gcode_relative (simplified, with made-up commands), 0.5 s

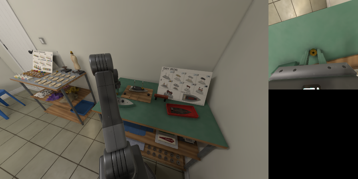R 664 -55 18, 0 0 -100, 72 -69 0, 28. Camera -84 -25 603, 77 -23 -60, -28 -96 0

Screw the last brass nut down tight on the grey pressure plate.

G91 G1 X0.1 Y0.8 Z15.2 A0.0 B0.0 C0.0 S0.5
